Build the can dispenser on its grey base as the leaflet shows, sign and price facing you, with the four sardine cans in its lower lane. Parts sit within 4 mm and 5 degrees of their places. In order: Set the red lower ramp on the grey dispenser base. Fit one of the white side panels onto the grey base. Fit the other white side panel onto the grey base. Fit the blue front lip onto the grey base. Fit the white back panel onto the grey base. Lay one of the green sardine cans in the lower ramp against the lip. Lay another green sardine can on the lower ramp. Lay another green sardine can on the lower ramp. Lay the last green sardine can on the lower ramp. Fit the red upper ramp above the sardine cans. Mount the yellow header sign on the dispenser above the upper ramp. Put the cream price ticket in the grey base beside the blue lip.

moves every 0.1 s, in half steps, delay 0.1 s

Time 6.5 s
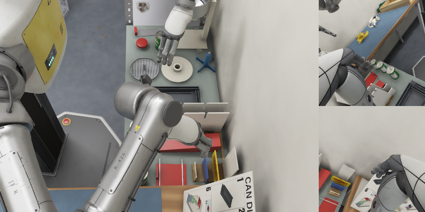C560 R524689336500600500599500488104t509490633i525612635m507613635r489613631e463653261 L518709430499600493539507592104t509510633i525388635m507387635r489387631e489701519

L465498433500522500500
L463498437500522500500
L465498445498520500500
L473498459498516500500e519512456
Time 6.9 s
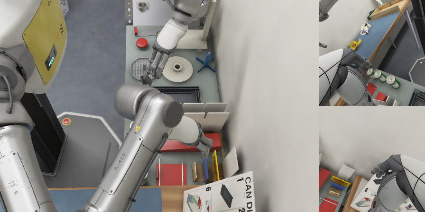C560 R525689336500600500599500488104t509490633i525612635m507613635r489613631e463653261 L512709416497600494552507585104t509510633i525388635m507387635r489387631e497702508

L479498472498510500500
L488498486
L494498496500502500500
hold
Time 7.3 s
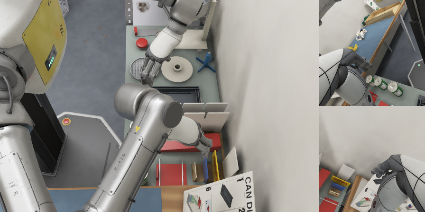C560 R524689336500600500599500488104t509490633i525612635m507613635r489613631e463653261 L508709410497600493559507580104t509510633i525388635m507387635r489387631e500704502

hold
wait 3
L496498504
hold
hold
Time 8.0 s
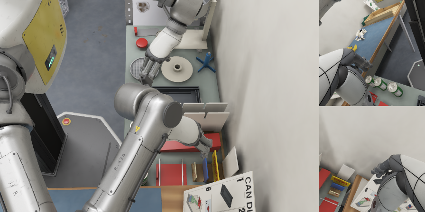C560 R524689336500600500599500488104t509490633i525612635m507613635r489613631e463653261 L507709410497600493560507580104t509510633i525388635m507387635r489387631e500703501

hold
L490514490496498502500
L478534480492498506500
L463558467488496508500
L453572459484494510500
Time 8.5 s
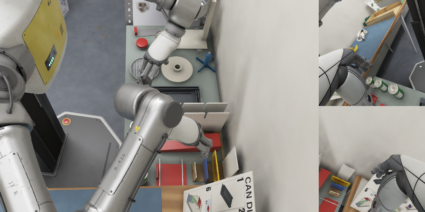C560 R524689336500600500599500488104t509490633i525612635m507613635r489613631e463653261 L505713407495599491559511580104t509510633i525388635m507387635r489387631e498707501

L443584459484494512500
L439586465484494514500e414576490
L437586475484494512500e406572496
L434582485484494510500
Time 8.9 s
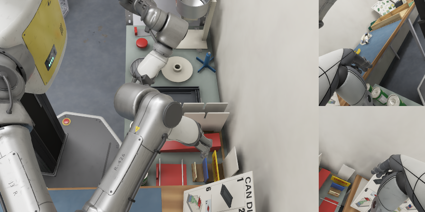C560 R524689336500600500599500488104t509490633i525612635m507613635r489613631e463653261 L495729399487597480554524581104t509510633i525388635m507387635r489387631e483722499

L432578495486496510500
L432574505486496510500
L434570517488496508500
L431566527490496506500
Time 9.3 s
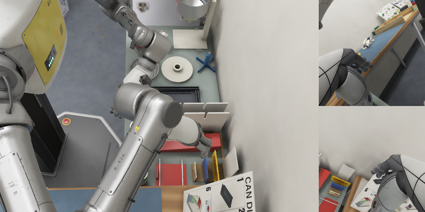C560 R524689336500600500599500488104t509490633i525612635m507613635r489613631e463653261 L481746396480593469549537579104t509510633i525388635m507387635r489387631e463732502

L431560537494498504500e407506538
L429556546494500504500e409498542
L431552559496500504500e413486552
L431546567496500502500
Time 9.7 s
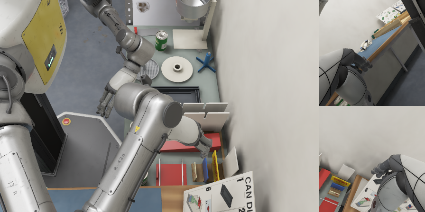C560 R524689336500600500599500488104t509490633i525612635m507613635r489613631e463653261 L467759403478590463546543578104t509510633i525388635m507387635r489387631e443734510

L432540573
L436536575
L451526563
L465514545
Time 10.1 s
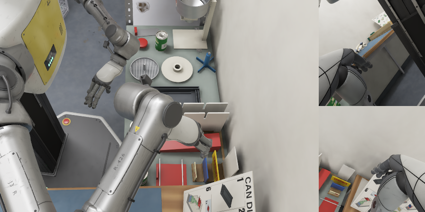C560 R524689336500600500599500488104t509490633i525612635m507613635r489613631e463653261 L453768417477589461545545577104t509510633i525388635m507387635r489387631e426727523

L483506524
L494502508
hold
hold
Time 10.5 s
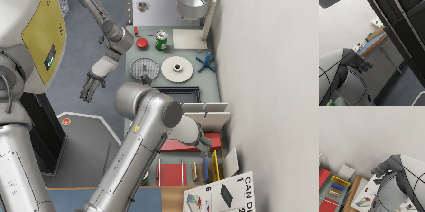C560 R524689336500600500599500488104t509490633i525612635m507613635r489613631e464653261 L448770423477589461545545577104t509510633i525388635m507387635r489387631e421723528

hold
B494505504
B484513510
B473523516
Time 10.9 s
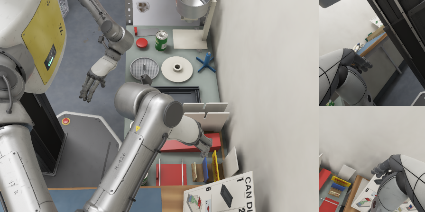C560 R524689338499600500599501489104t509490633i525612635m507613635r489613631e463653262 L447770424477589462544545578104t509510633i525388635m507387635r489387631e420723528

B464531521
B457537526
B453539528
B452539529
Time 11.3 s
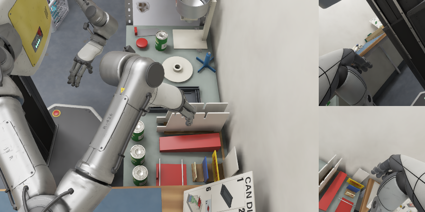C560 R513688362500600500600500496104t509490633i525612635m507613635r489613631e460653279 L431770443480589460540545580104t509510633i525388635m507387635r489387631e400723542

B455537527
B461533524
B469526519
B479518513
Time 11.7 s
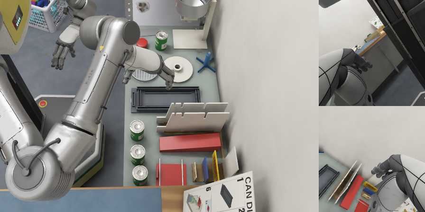C560 R500688387500600500600500503104t509490633i525612635m507613635r489613631e452653301 L412770462483589458533545583104t509510633i525388635m507387635r489387631e373723559

B491508506
hold
hold
hold
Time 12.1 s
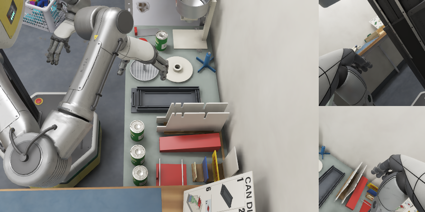C560 R498689392500600500600500505104t509490633i525612635m507613635r489613631e450653307 L408770465483589458532545583104t509510633i525388635m507387635r489387631e365723563

hold
hold
E493500
R500500500 L500500500 E471500
